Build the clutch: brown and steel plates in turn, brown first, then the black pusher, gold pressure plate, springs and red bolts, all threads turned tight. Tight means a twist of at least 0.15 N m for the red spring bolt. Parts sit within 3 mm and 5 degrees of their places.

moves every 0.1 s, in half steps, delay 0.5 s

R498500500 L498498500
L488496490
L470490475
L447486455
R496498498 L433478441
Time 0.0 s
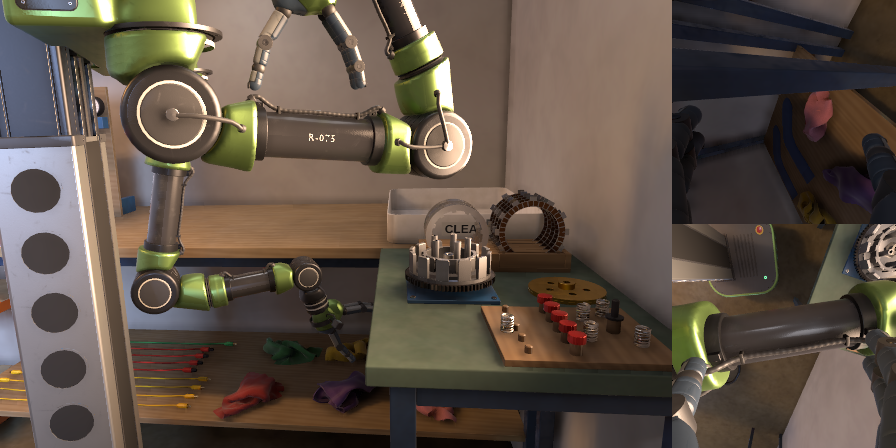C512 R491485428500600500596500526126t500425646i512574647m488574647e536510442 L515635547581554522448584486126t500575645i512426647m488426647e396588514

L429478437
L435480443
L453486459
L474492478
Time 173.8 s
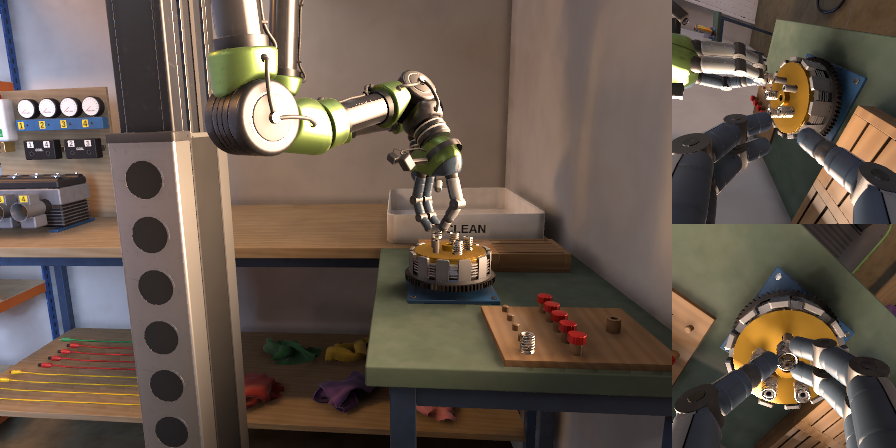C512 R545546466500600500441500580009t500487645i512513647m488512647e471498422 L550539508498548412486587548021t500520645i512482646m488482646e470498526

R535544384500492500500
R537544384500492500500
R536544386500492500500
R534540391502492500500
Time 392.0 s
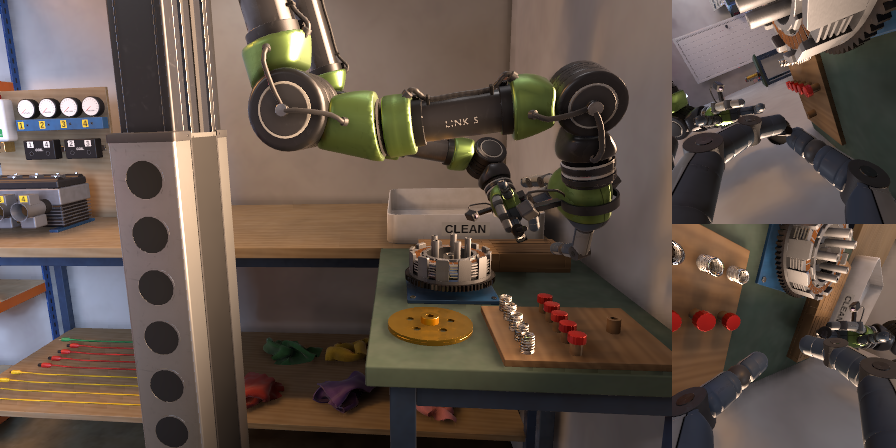C512 R579544428504559580470424558061t500478646i512521647m488590639e487496414 L583552474484524404547587514043t500511645i512493644m488409638e502496528

R507510552534524516500
R507508552532522516500
R507508552532522516500
R508508549530522514500
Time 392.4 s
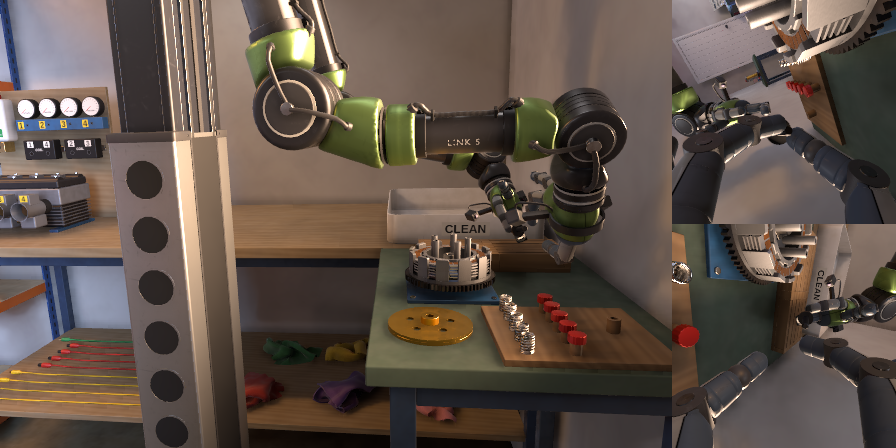C512 R581545436510544589485412545061t500478646i512521647m488590639e488496414 L584552474484524404547587514043t500511645i512493644m488409638e502496528

R505508542528520513500
R503504526517512510500
R500500512509506505500
hold
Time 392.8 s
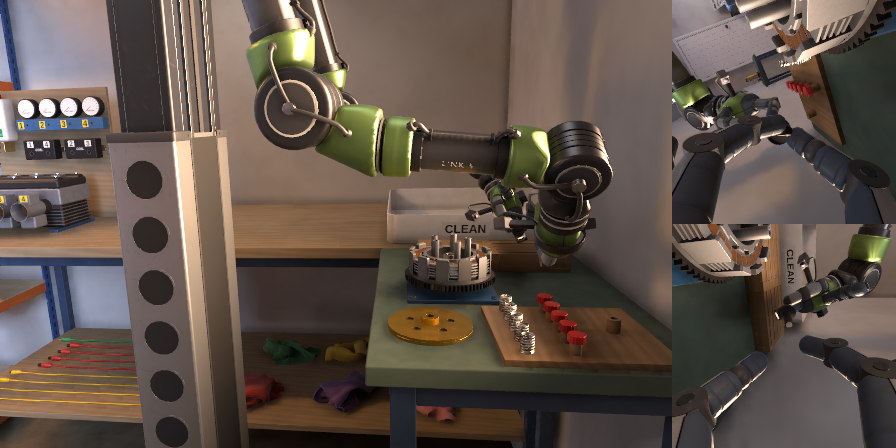C512 R583546445520527594500404527061t500478646i512521647m488590639e488496415 L584552474484524404547587514043t500511645i512493644m488409638e502496528

L498498500
hold
R498500500
R497500506
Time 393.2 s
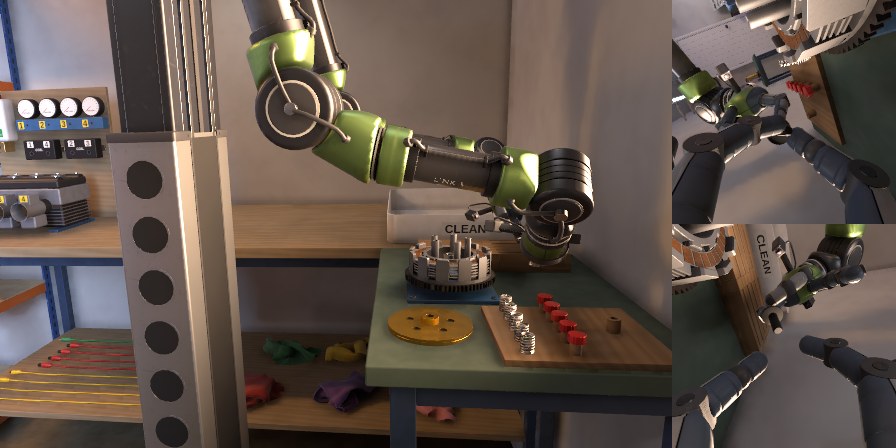C512 R584547453529513595510401510061t500478646i512521647m488590639e488496416 L584552474484524404547587514043t500511645i512493644m488409638e502496528

R498502514502502498500
R497504523502504498500
R497506525502506498500
R497504525502506498500
R497504525
R497502521
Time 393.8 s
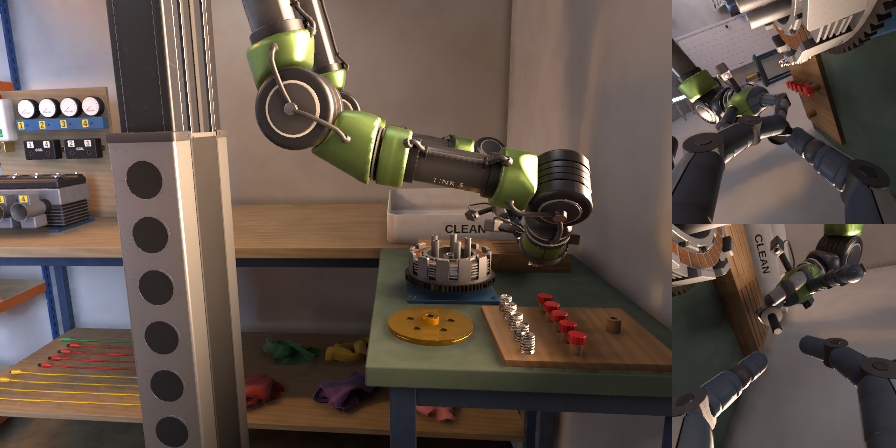C512 R584547453530512595511401509061t500478646i512521647m488590639e488496416 L584552474484524404547587514043t500511645i512493644m488409638e502496528

R498504516500502500500
R498504512
R496504513
R495502511
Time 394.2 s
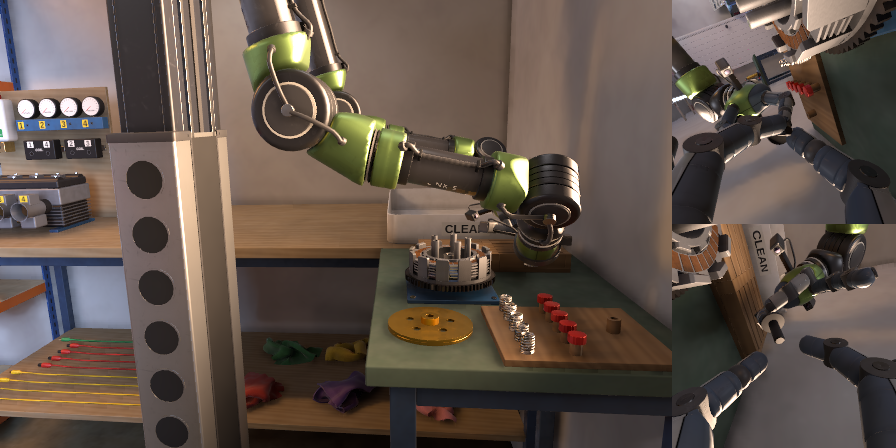C512 R584548457533511594510401508061t500478646i512521647m488590639e487496417 L584552474484524404547587514043t500511645i512493644m488409638e501496528

R495500509
R497500504
hold
hold
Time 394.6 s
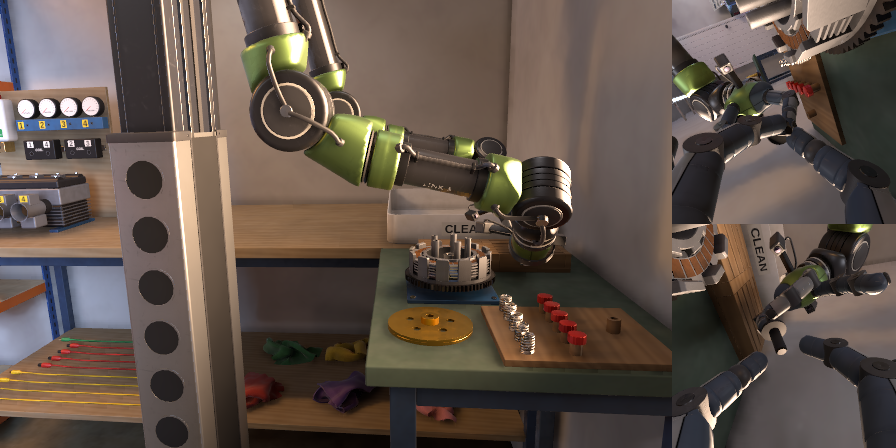C512 R584549461534510593510401508061t500478646i512521647m488590639e486497417 L584552474484524404547587514043t500511645i512493644m488409638e502496528

hold
Rt500508500i500495501
R498498500t500510499i500490497
Rt500510498i500489496
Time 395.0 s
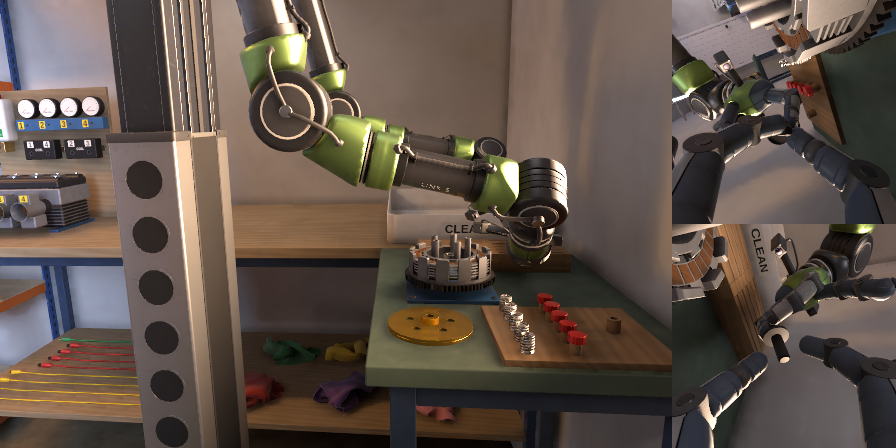C512 R584550462534510593510401508061t500478646i512521647m488590639e485497418 L584552474484524404547587514043t500511645i512493644m488409638e502496528

Rt500511497i500490496
Rt500510497i500491497
Rt500510498i500492498
Rt500510497
Rt500510497
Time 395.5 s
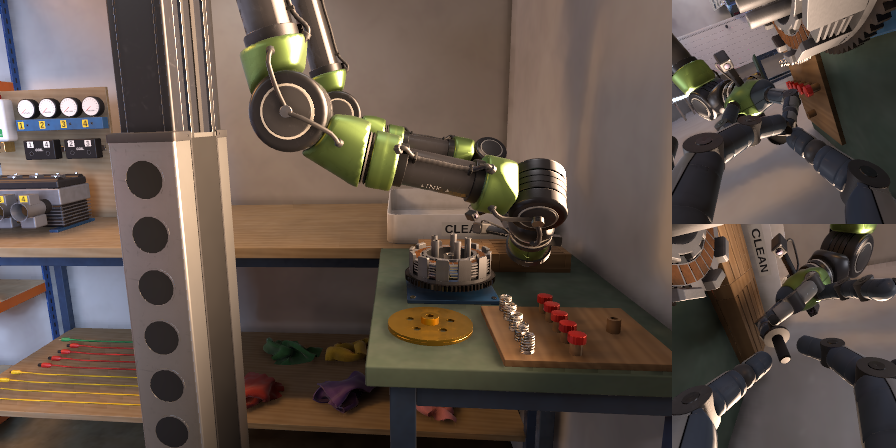C512 R584550462534511593510401508053t500483646i512517647m488590639e485497418 L584552474484524404547587514043t500511645i512493644m488409638e502496528

Ri500490496
Rt500508497
hold
hold
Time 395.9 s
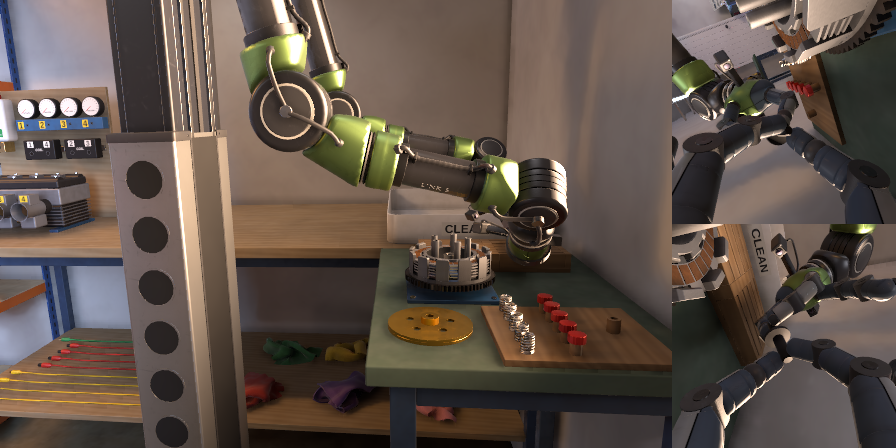C512 R584550462534511593510401508042t500491644i512511644m488590639e485497418 L584552474484524404547587514043t500511645i512493644m488409638e502496528

Lt500504498i500497499
hold
Li500497499
Lt500506500i500496500
Lt500507502i500495501
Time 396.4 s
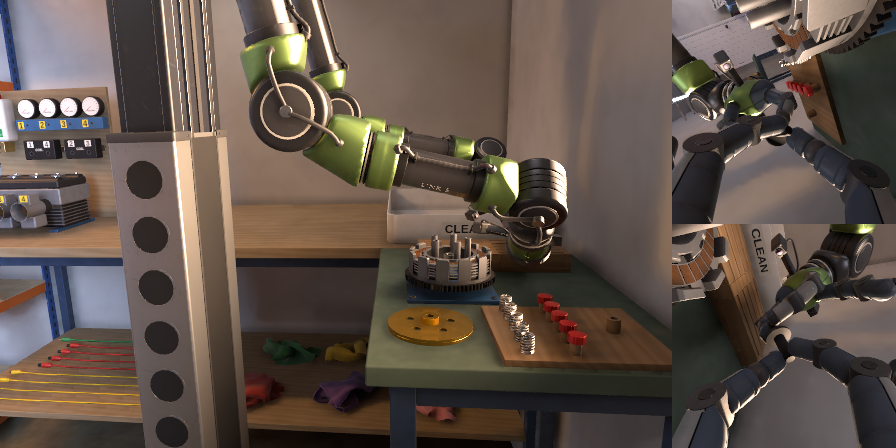C512 R584550462534511593510401508040t500493645i512512645m488590639e485497418 L584552474484524404547587514043t500511645i512493644m488409638e502496528

Lt500506502i500493502
Lt500504502i500492503
Li500493502
Li500495502
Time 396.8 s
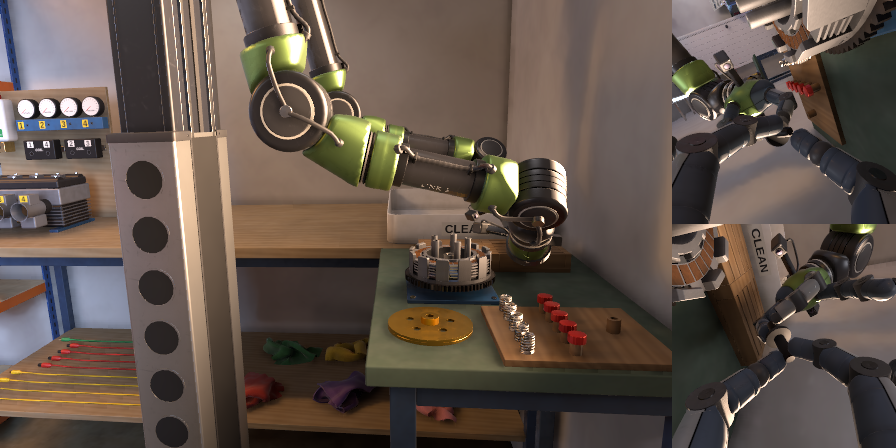C512 R584550462534511593510401508040t500493645i512512645m488590639e485497418 L584552474484524404547587514048t500514643i512490643m488409638e502496528

hold
hold
L497502508t500498500i500502500m500525508
L496506517m500529509
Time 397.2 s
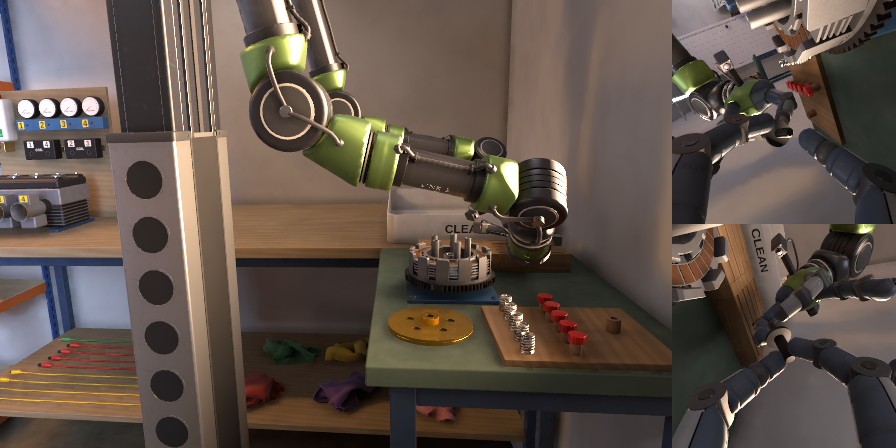C512 R584550462534511593510401508040t500493645i512512645m488590639e485497418 L584552474484524404547587514058t500521645i512483645m488409638e502496528

L495510527t500498500
L494510533m500516502
L489506542503496506500m500513500
R496498501 L484500550507492511500m500512500
R490490501493494495500 L477490557510488517500m500512500
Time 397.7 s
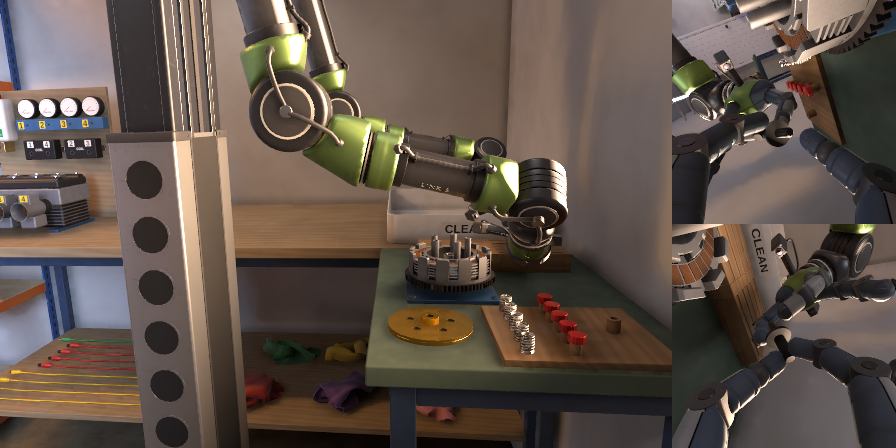C512 R584550462534511593510401508040t500493645i512512645m488590639e485497418 L584552474484524404547587514058t500522645i512479646m488414640e502496528

R480480505485488490500 L467484559513486523500m500512500
R473470508474482485500 L453476555514484526500m500512500
R469464508469478482500 L440472550516482528500m500512500
R467462508467476482500 L431468545516482528500m500512500
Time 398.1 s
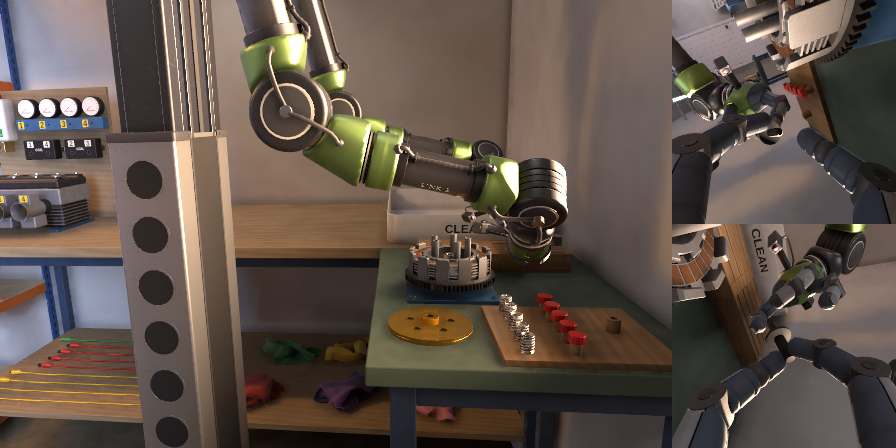C512 R584550462534511593510401508040t500493645i512512645m488590639e485497418 L583554480485524404546587514041t500520645i512481646m488443647e501496529

R467462508467476482500 L429466544516482528500m500512500
R465462511467476482500 L429466542516482528500m500512500
R465464509467476482500 L427466542516482530500m500512500
R465466511469476480500 L427466540516482530500m500504500
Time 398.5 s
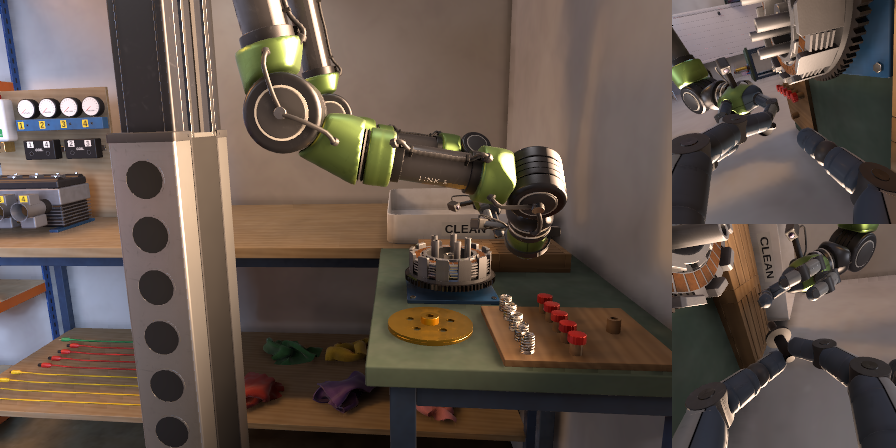C512 R581547463529516594504401516040t500493645i512512645m488590639e483497418 L578552490489529405534591524034t500520645i512481646m488457647e494498530

R467470508469476482500 L429466540514484530500t500496499i500503500
R467478510469478482500 L434468537514484526500t500499500i500501500m500503500
R467488510469478482500 L444474532511488523500m500505500
R467496510469478482500 L462484521508492515500t500502501m500505500
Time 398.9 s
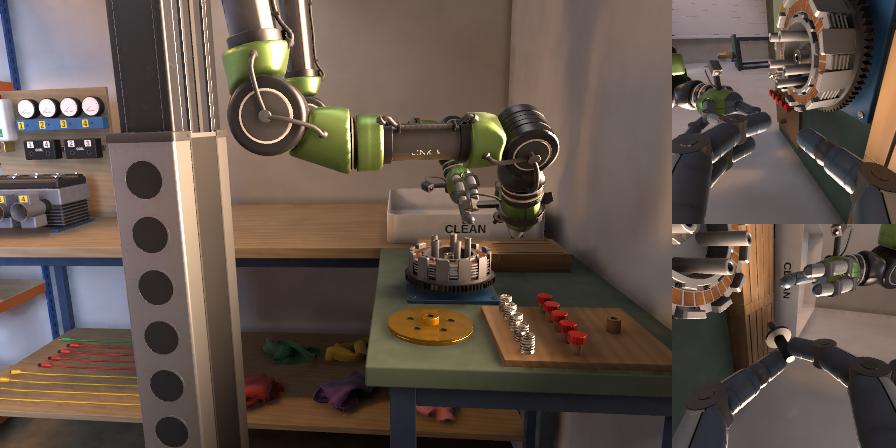C512 R575541464518533593490407535040t500493645i512512645m488590639e477498419 L566546498495537407514592536027t500520645i512481646m488471647e482498529

R469498510470478484500 Lm500504500
R469498510470478484500
R467500510470478484500 L498498500
R467498510472478484500
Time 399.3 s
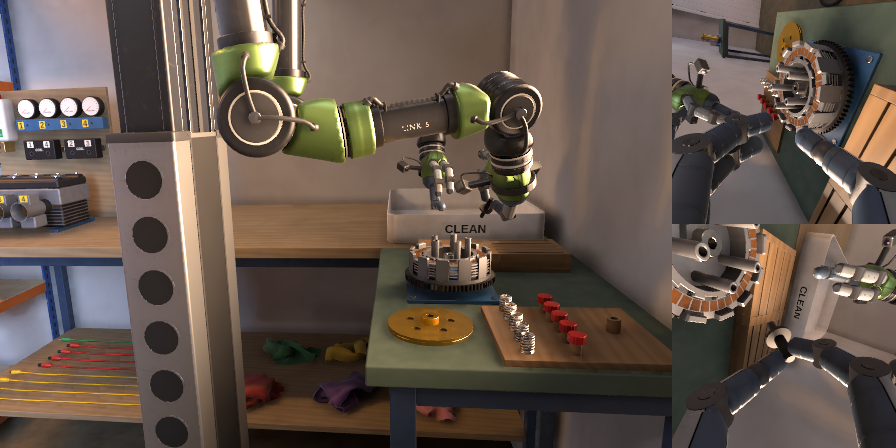C512 R570537466510549587474417550040t500493645i512512645m488590639e473498420 L554540505498545411493589545021t500518645i512483646m488476647e472498527

R465498511472478484500
R465498511472478484500
R467500510469478482500
R469502510472480484500
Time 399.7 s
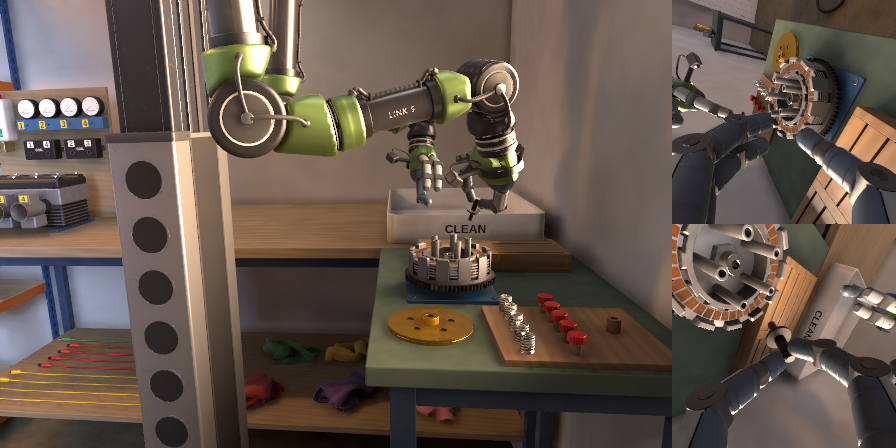C512 R564537468505564577459431560040t500493645i512512645m488590639e470498420 L549539508498548412486587548020t500519646i512482646m488481647e470498526

R471506508476482485500
R478512505485488490500
R488520502491492495500
R494526501
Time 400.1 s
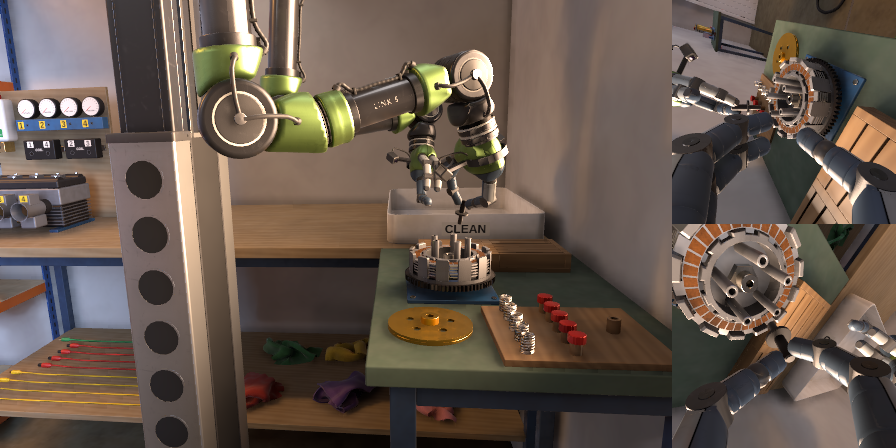C512 R558537469502576565444447564040t500493645i512512645m488590639e466498419 L549539508498548412486587548020t500519646i512482646m488482647e470498525

R496528501
R498528500
R498528498
R498526498
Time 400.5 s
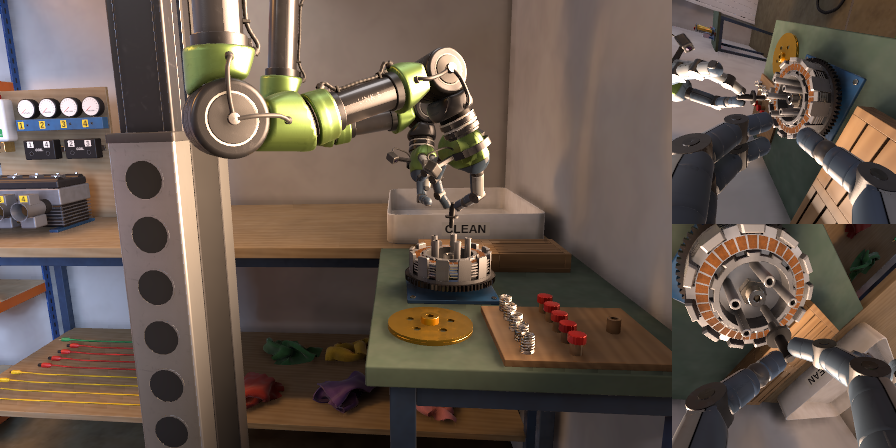C512 R554538470503585553433463564040t500493645i512512645m488590639e462498417 L549539508498548412486587548020t500519646i512482646m488482647e470498526

R498520500
R498512500
R498504500500500498500
hold
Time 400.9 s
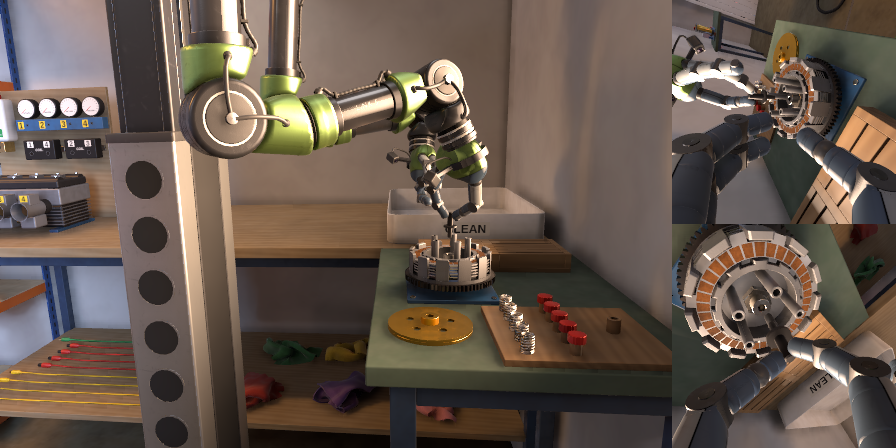C512 R553543471503586551431464563040t500493645i512512645m488590639e462498417 L549539508498548412486587548020t500519646i512482646m488482647e470498526

hold
hold
R498502500
R496504501498500498500
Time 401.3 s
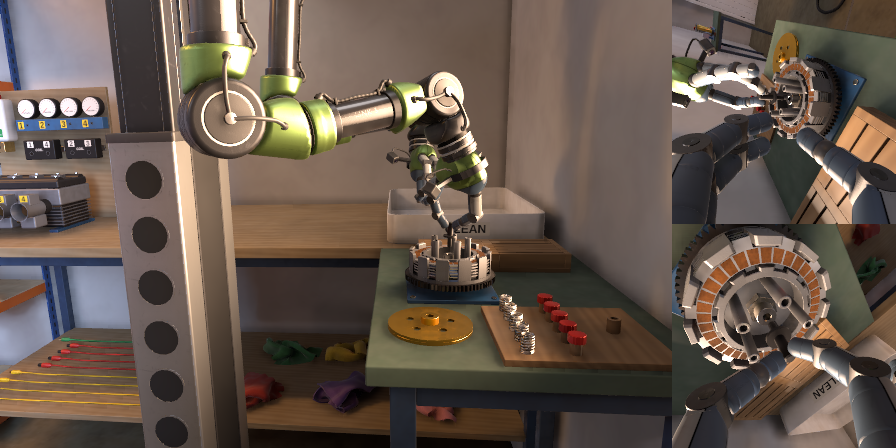C512 R553547471503586551432464563040t500493645i512512645m488590639e462498417 L549539508498548412486587548020t500519646i512482646m488482647e470498526

R496506501
R496506501498500496500
R498506500
R496508501499500496500
